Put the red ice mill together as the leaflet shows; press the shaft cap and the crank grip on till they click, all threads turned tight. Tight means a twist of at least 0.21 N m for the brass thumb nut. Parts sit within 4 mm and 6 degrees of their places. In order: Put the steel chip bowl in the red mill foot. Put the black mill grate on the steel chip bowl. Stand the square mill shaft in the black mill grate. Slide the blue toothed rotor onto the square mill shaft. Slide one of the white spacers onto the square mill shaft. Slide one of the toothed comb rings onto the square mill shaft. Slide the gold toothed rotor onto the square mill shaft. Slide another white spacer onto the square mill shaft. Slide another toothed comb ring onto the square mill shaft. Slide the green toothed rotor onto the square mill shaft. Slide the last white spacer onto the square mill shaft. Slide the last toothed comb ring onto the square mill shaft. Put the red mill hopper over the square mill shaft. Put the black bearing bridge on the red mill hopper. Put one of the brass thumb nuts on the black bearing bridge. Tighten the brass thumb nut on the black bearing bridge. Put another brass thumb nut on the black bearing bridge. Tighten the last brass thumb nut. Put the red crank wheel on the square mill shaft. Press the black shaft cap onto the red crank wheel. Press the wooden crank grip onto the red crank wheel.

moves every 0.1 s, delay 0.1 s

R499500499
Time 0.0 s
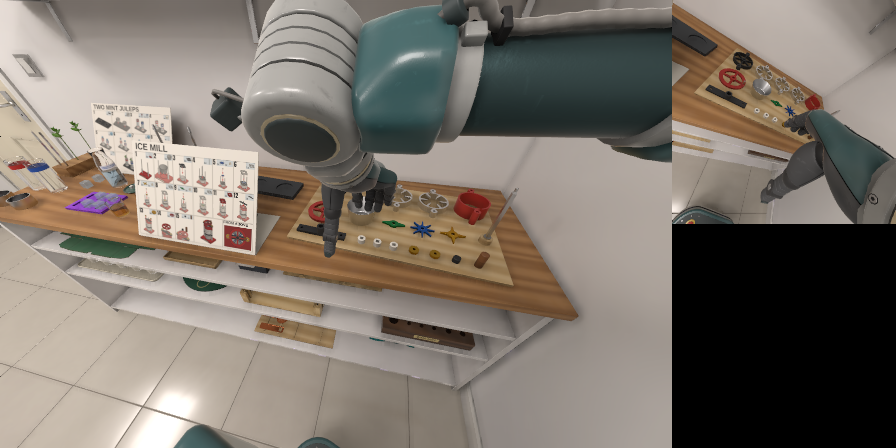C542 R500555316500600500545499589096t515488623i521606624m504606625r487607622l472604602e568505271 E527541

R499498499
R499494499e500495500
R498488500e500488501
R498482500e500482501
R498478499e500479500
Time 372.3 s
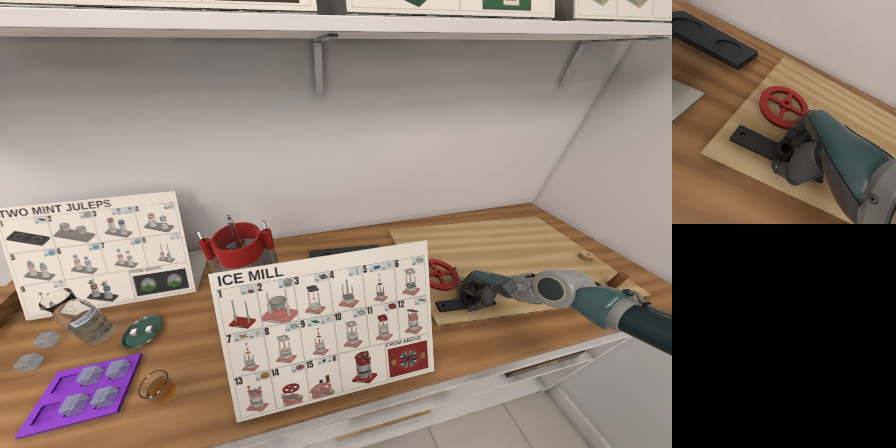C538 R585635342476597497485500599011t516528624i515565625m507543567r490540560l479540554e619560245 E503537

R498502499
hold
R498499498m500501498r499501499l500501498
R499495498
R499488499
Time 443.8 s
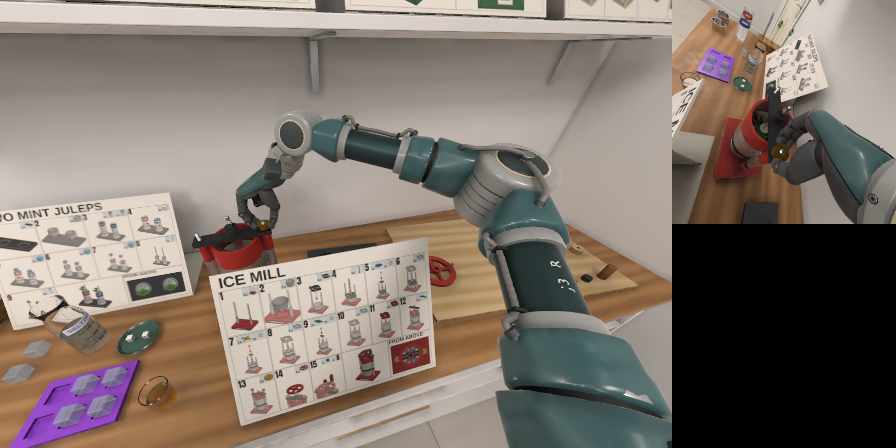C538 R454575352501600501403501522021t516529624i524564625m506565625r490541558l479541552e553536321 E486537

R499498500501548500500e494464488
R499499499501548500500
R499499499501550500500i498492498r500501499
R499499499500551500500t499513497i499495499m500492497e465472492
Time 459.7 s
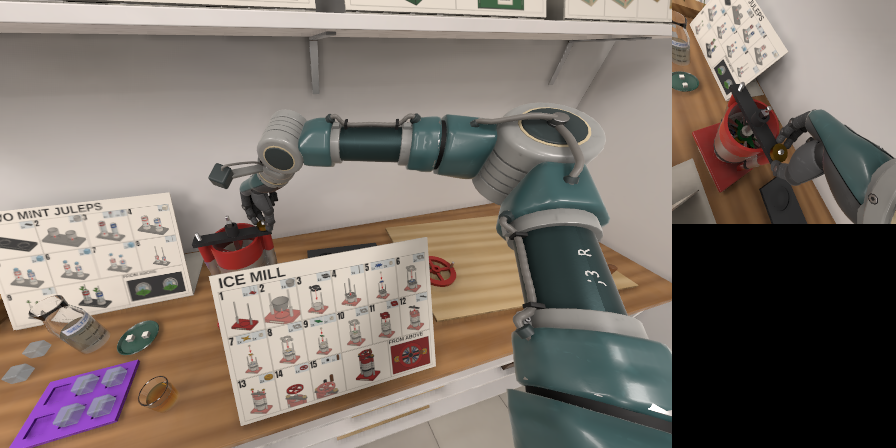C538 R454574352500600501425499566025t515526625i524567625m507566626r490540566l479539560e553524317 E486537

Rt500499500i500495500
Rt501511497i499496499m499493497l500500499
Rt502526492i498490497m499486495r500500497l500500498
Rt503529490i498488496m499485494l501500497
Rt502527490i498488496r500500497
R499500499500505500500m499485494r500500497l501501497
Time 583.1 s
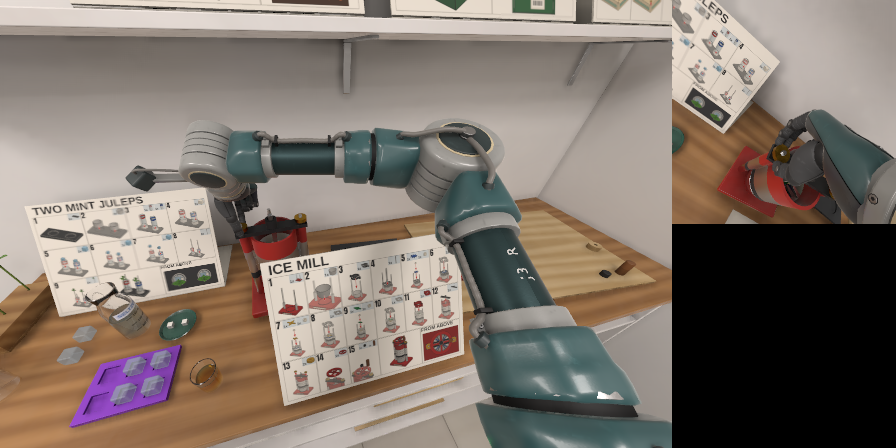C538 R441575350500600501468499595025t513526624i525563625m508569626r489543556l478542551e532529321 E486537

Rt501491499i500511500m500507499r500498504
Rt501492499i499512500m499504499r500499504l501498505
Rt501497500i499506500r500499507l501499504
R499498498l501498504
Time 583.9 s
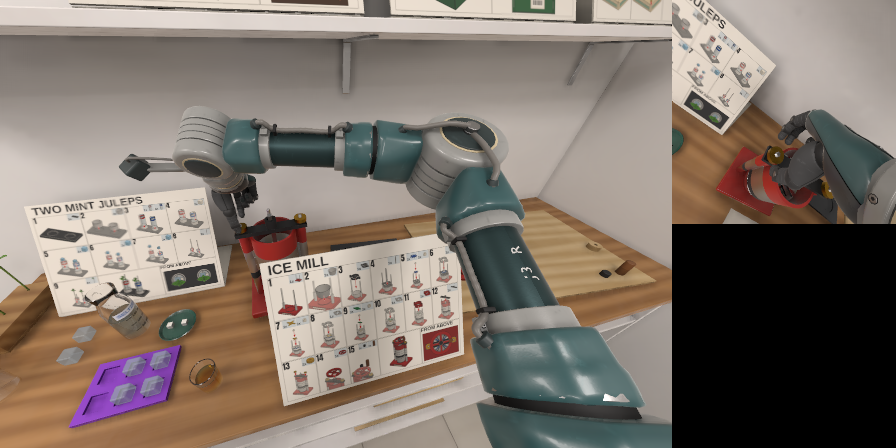C538 R441570350500600501468499595041t515519624i524575625m507575625r490540565l478539559e532527320 E486537

R499484499
R499494499l501500500
hold
hold
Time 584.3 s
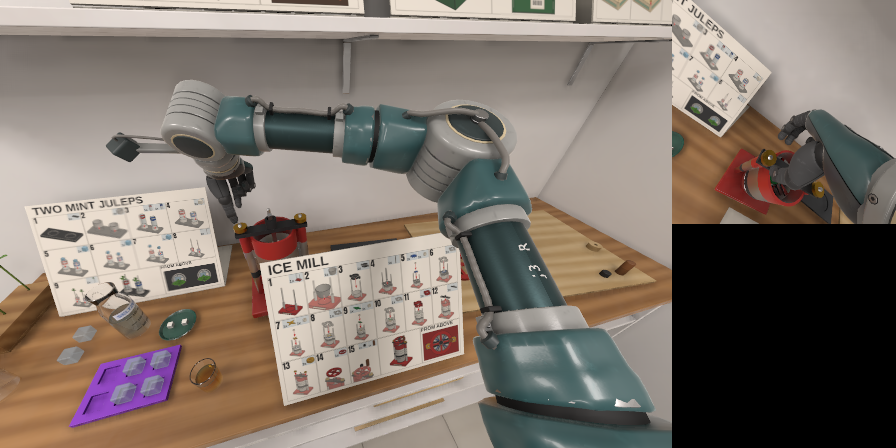C538 R441564350500600501468499595041t515519624i524575625m507575625r490540566l479539560e532523319 E486537

hold
hold
R499500499
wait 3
Ri500501501m500499500
Rt500493501i498509502m499491496
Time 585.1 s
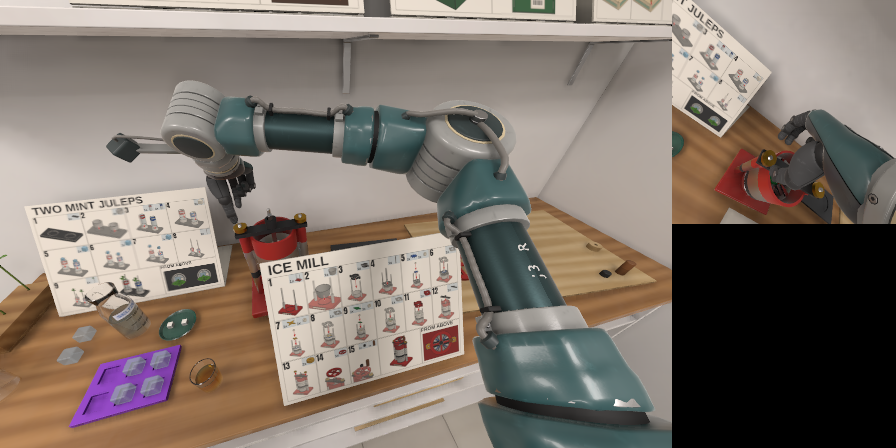C538 R441564350500600501468499595041t515519624i524575625m507575625r490540566l479539560e532524319 E486537

Rt500482502i495520502m498476479
Rt500474499i493523499m499471459
Rt501477497i494520496m501480460
Rm501493476
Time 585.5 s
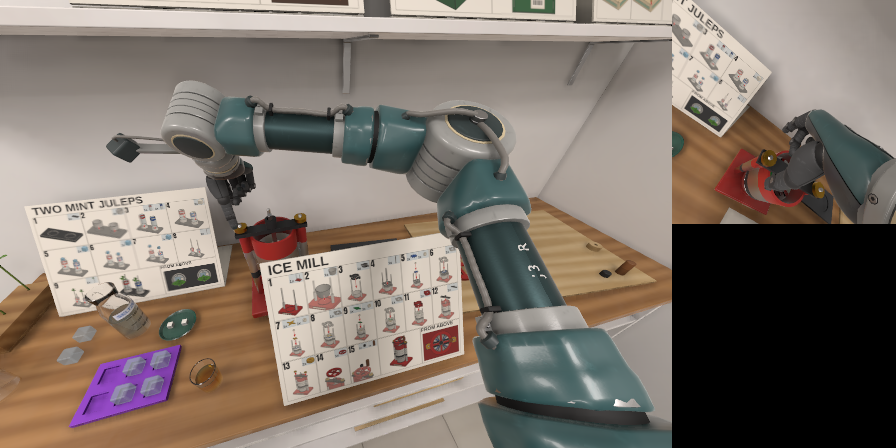C538 R441564350500600501468499595059t514498625i518597626m505546593r490540566l479539560e531524319 E486537

Ri498506498m501498491
Rm500500495
Rt500499500m500501496
hold
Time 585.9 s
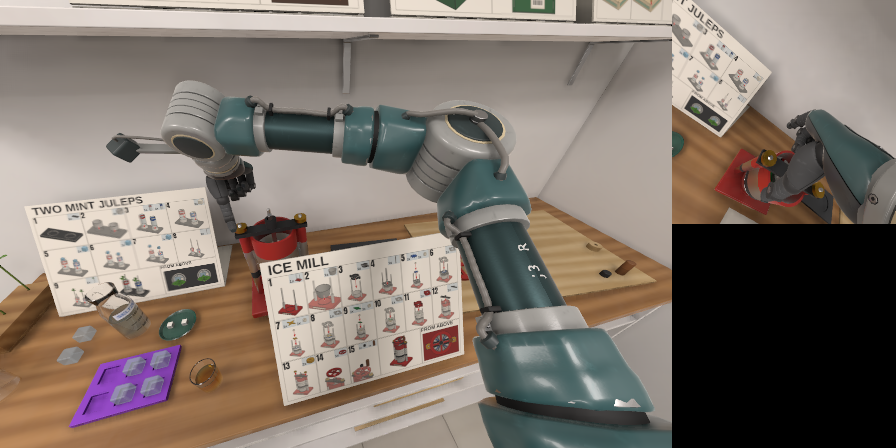C538 R441564350500600501468499595071t515488623i515606623m506543576r490540566l479539560e531524319 E486537

hold
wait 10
R500489498t500509502i500491502
R503480499t500515502i500485502
R517478501500498500500t500516501i500484501
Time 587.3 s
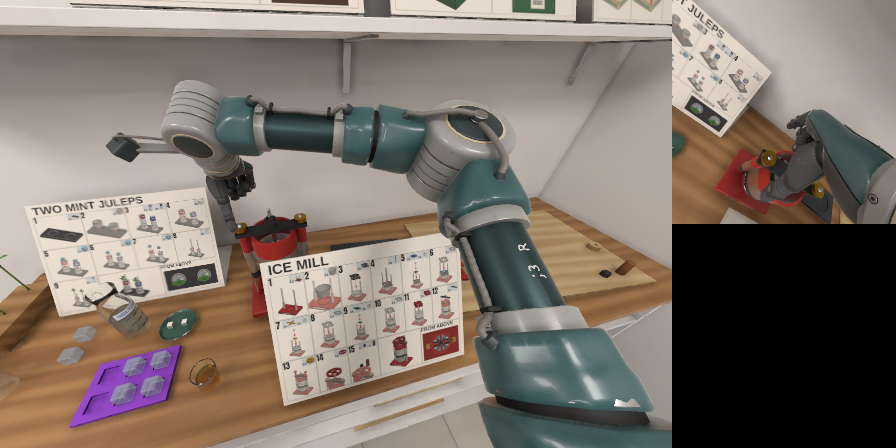C538 R441563350500600501468499595069t515490623i515604624m506544575r490540566l479539560e532523319 E486537

R534486505500496500500t500511500i500488500
R547500508500494500500t500509500i500489500e548507500
R551513510500494500500t500512500i500488500e553514499
R552520509500494500500t500512500i500489500e554519496
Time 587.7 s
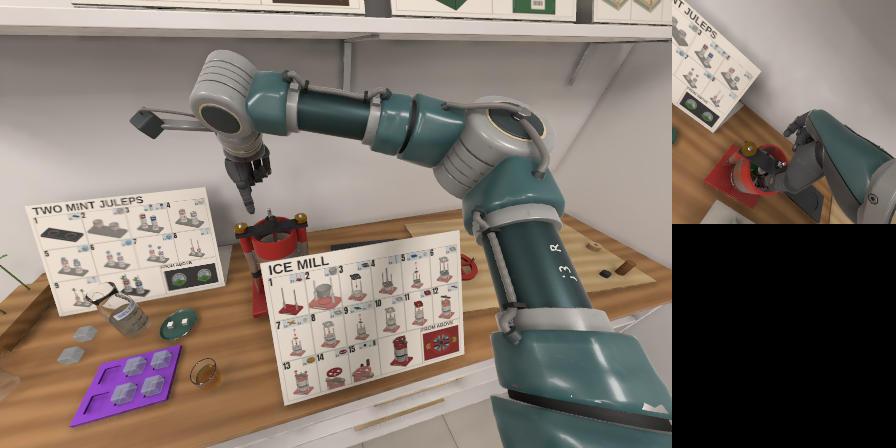C538 R453558352500600501464499593043t515507625i515585625m506544575r490540566l479539560e544523319 E486537

R552521509499494500500i500495500e553522493
R551520508499493499500t500502500i500497500e552521489
R552519509500493499500t500502500
R552520509500494500500t500505499i500492499m500500499r500500499l500500499
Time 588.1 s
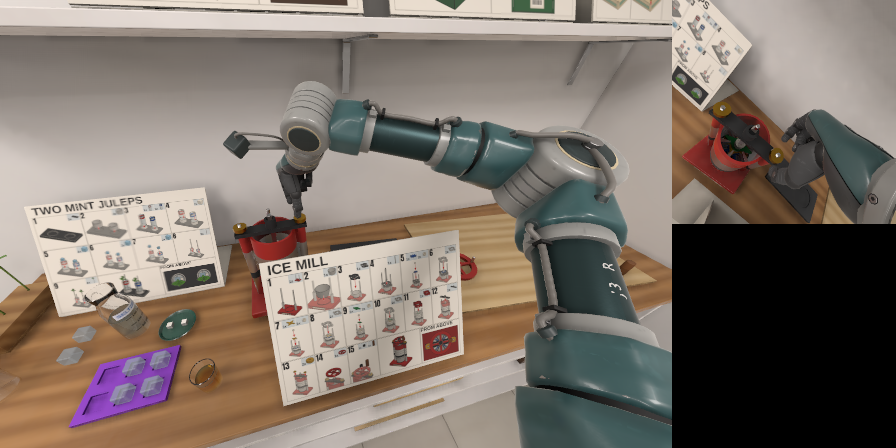C538 R474566357500600500455499590027t515518625i515576625m506544575r490540566l479539560e565531316 E486537

R552520509500494500500t500501500i500499500m500499500l500499500
R552520508500494500500m500499500l500500501
R552519508500494499500m500500501l500500501e540519474
R552520508500494499500e536518473
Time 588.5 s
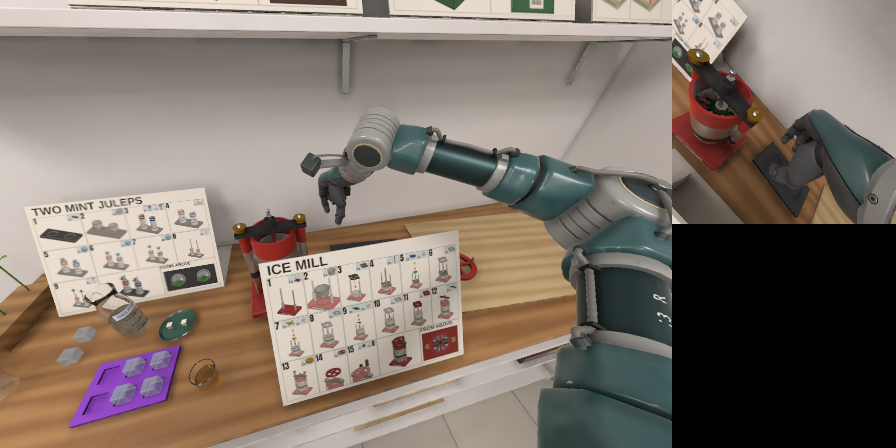C538 R496575361500600501447499585023t515520625i515573625m506543574r490540566l479539559e584541308 E486537

R552519508500494500500e533518472
R552520508500494500500r500500501e529516472
R552519508500494500500
R552520508500493500500
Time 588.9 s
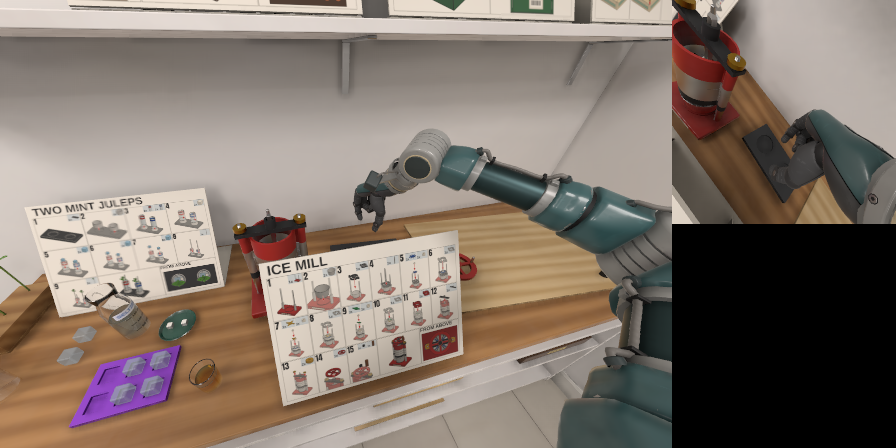C538 R517583365500600500440499580025t515519625i515574625m506543575r490540566l478539560e597547297 E486537

R552520508500493500500
R552520507500494500500
R552519507500494499500
R552519507500494499500
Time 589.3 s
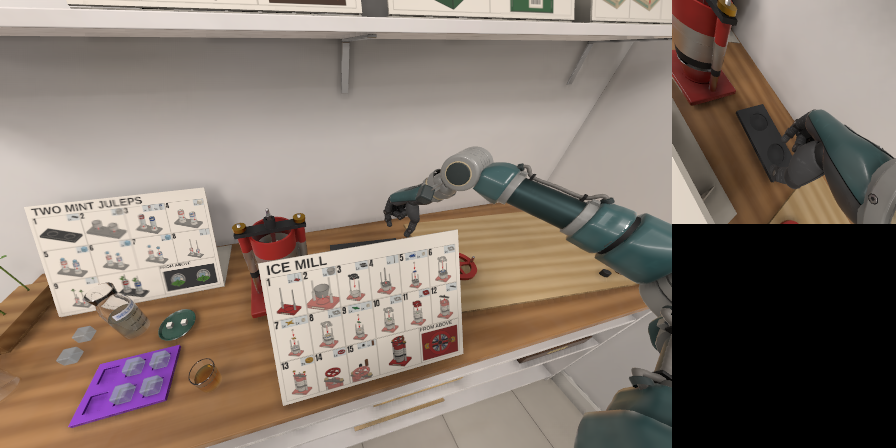C538 R539592368499600500433500574025t515519625i515574625m506543575r490540566l478539560e605553287 E486537

R552519507500494500500
R552520507500494500500
R553520507500493500500
R552520507500493500500e501502499
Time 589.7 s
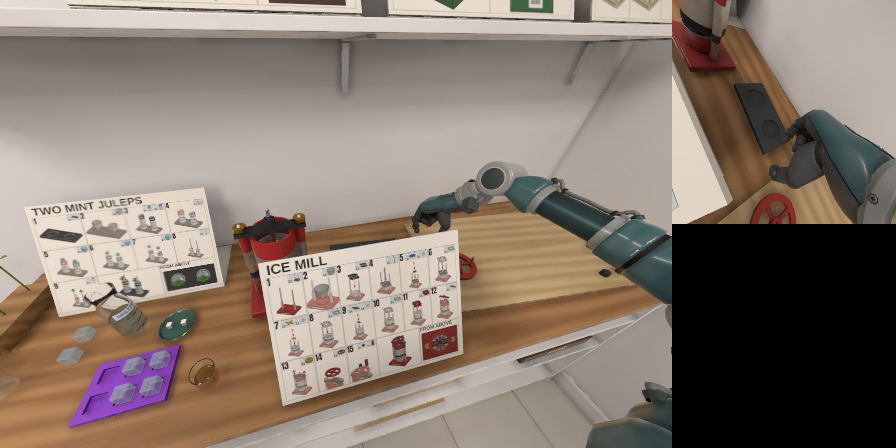C538 R561600372500600500427500568025t515519625i515574625m506543575r490540566l478539560e609556281 E486537

R552520507501494500500e499501503
R550520506501494499500e497503508
R547523505500494499500e494505512
R535527504
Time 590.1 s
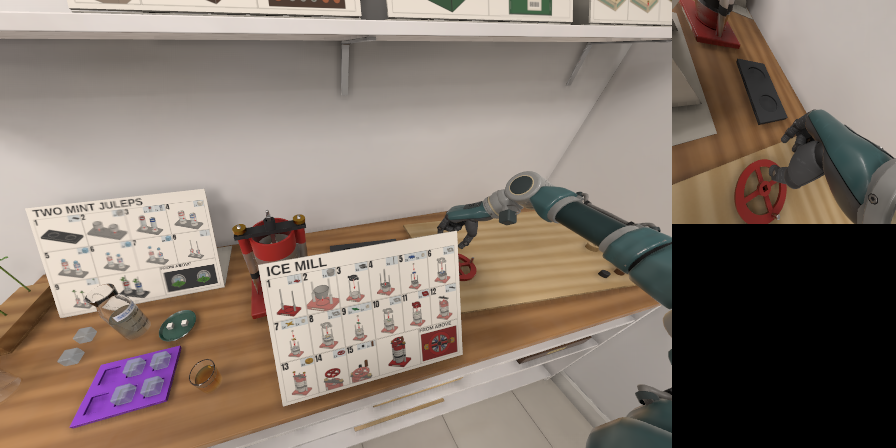C538 R582609375499600500421500562025t515519625i515574625m506543575r490540566l478539560e608557282 E486537

R522530503500497500500
R510529500
R503523498
R500513498
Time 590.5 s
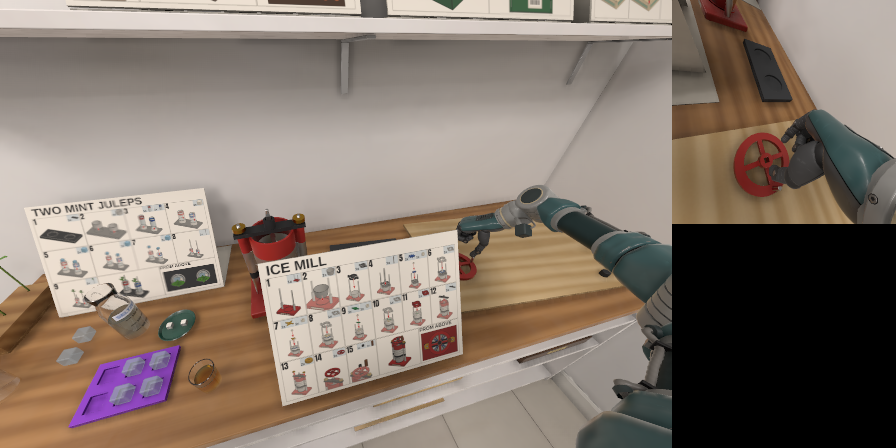C538 R593621377499600499418500558025t515519625i515574625m506543575r490540566l478539560e606560286 E486537

R499504498
hold
hold
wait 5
R499498499
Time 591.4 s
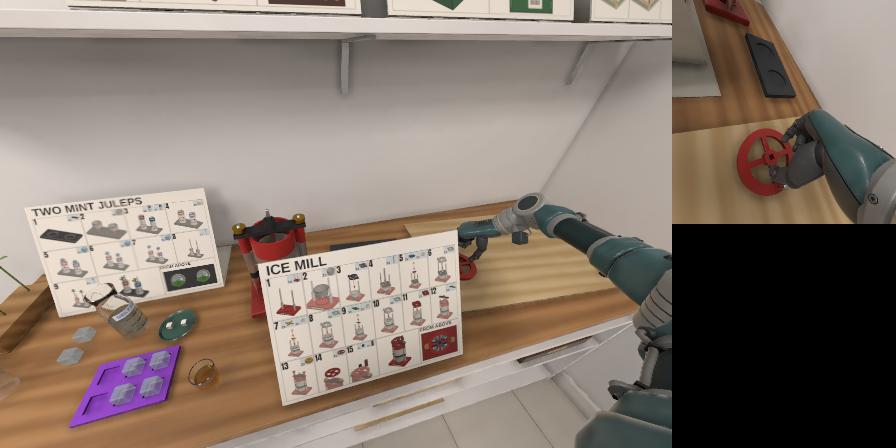C538 R594624377500600500418500558025t515519625i515574625m506543575r490540566l478539560e605561286 E486537

hold
R498498499
hold
hold
R499506500501500499500
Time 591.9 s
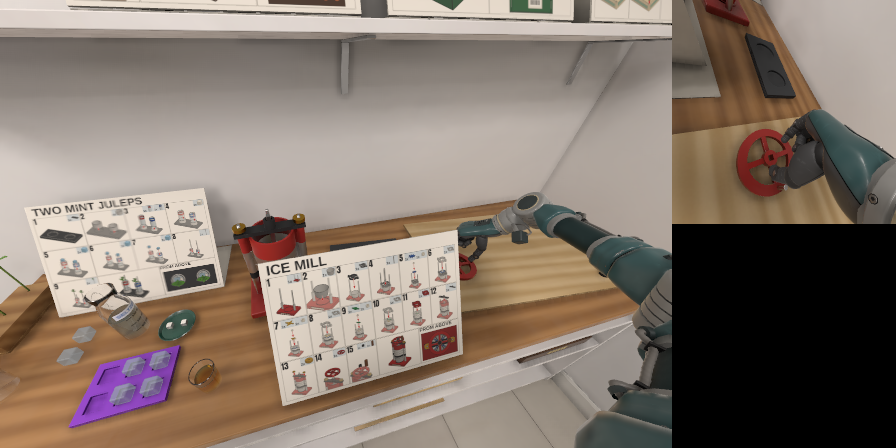C538 R593624377500600500418500558025t515519625i515574625m506543575r490540566l478539560e605561286 E486537

R499513502
R499518501
R499519500
R499517498
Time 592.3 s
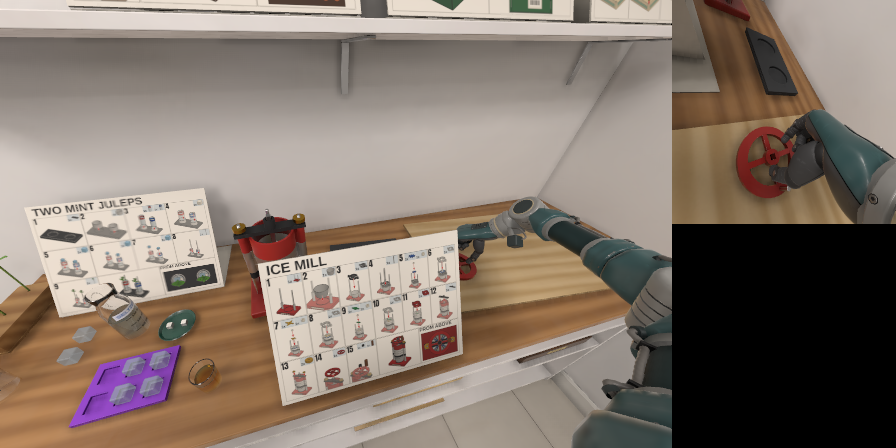C538 R593628378500600500418500558025t515519625i515574625m506543575r490540566l478539560e604562288 E486537

R499513498
R499507498
hold
hold
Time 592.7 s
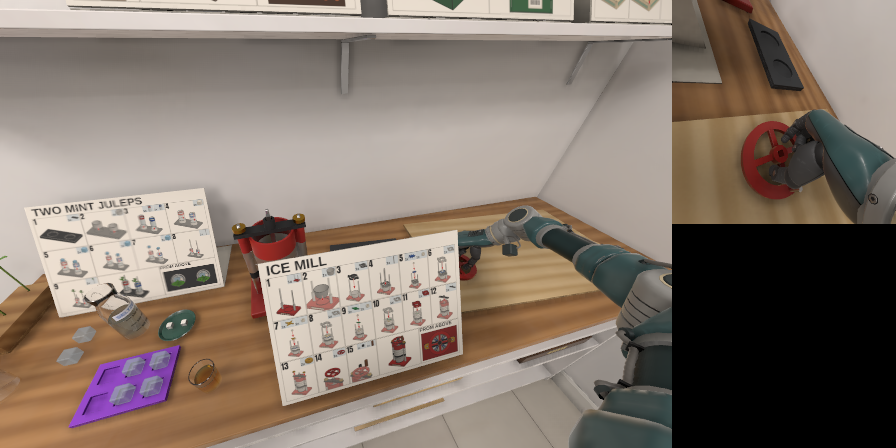C538 R593634378500600500418500558025t515519625i515574625m506543575r490540566l478539560e604564289 E486537

Rt500504500i500497500
Rt500506500i500495500
Rt500506500i500495500
R499499499t500505500i500495500
Rt500505500i500495500
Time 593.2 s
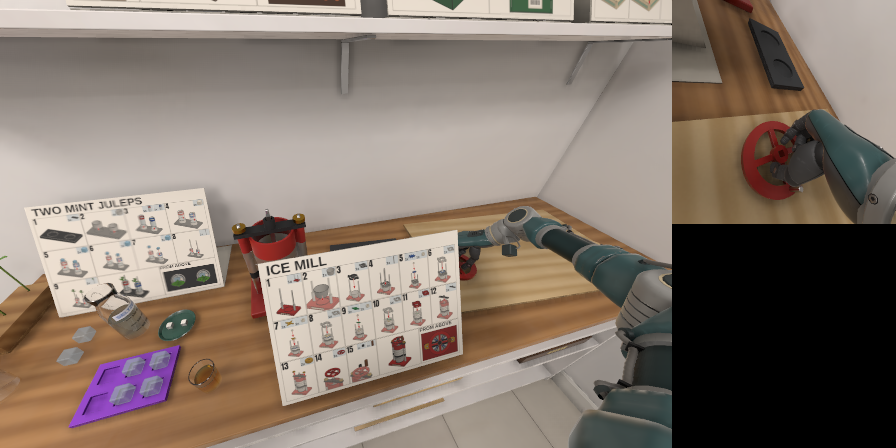C538 R593634378500600500418500558018t515524625i516570626m506543575r490540566l478539560e604564289 E486537

Rt499500500i500495500
Ri500495500
Rt500506499i500495499m500500499r500500499l501500499
Rt501514497i501491497m500500497r500500497l501500497
Rt501515496i501490497
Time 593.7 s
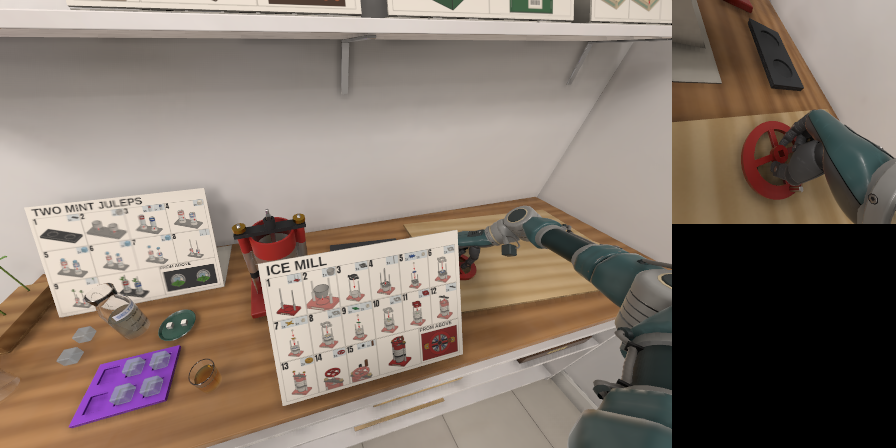C538 R593634378500600500418500558014t515525625i515565626m506543575r490540566l479539560e604565289 E486537

Rt501515496i501489497m500500497r500500497l501500497
Ri501488496m500500497r500500497l501500497
Rm500500497
Rm500500497r500500497l500500498
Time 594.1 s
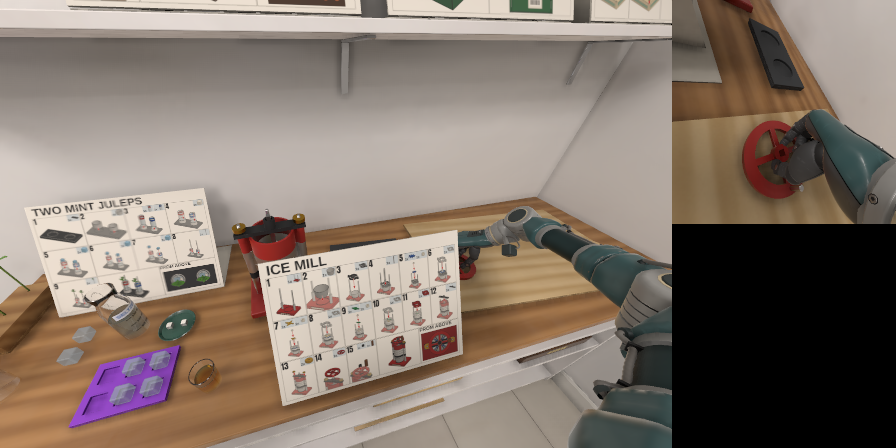C538 R593635378500600500418500558012t515528624i515565625m506544571r490540562l479539556e604565289 E486537

R499499498i502487497m500500497r500501497l500500498
hold
R499500499m500500497r500501497l500501498
hold
Rm500500497r500501498
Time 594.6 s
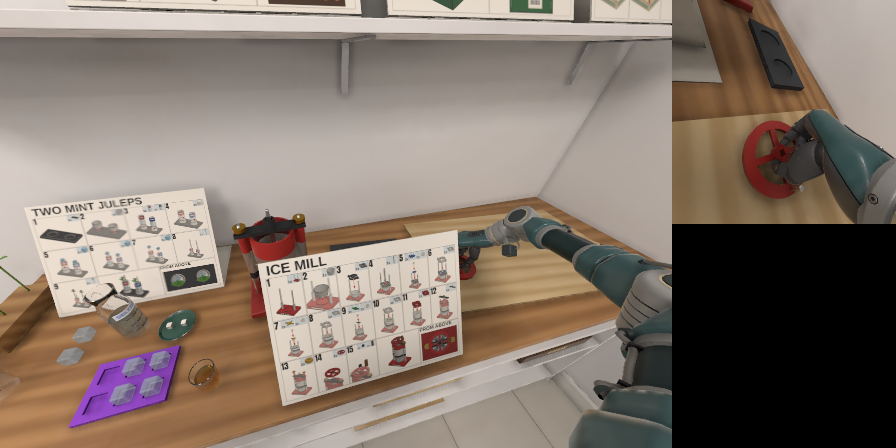C538 R593635378500600500418500558012t515528624i515565626m506544566r490541558l479539553e604565289 E486537

R499497498t501516496i502485496m500501498l500501499
R499493498i502484495m500501498r500501499
R499487499t502517495i503483495r500501499l500501499
R499481499t501518495i503482494r499501499
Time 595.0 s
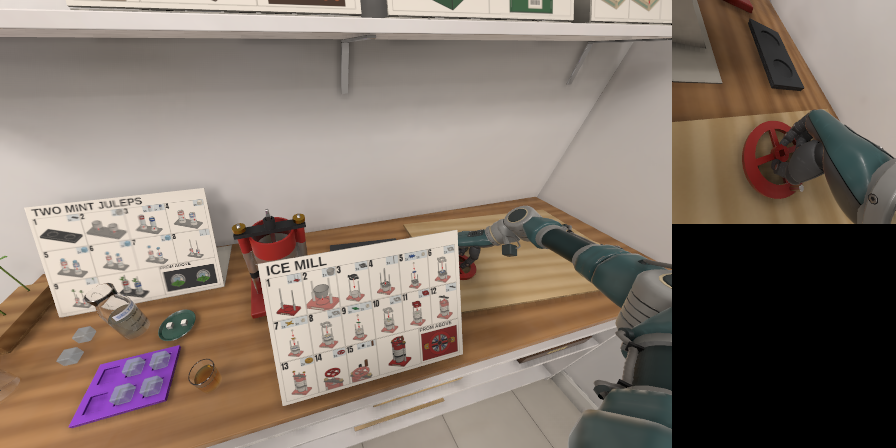C538 R593634378500600500418500558012t515528625i515565626m506545563r490542557l478541551e604564288 E486537

R499480498t501519494i503481494
R499481498t502520494i503480493
R500488499t502521493i503479493r500501500
hold
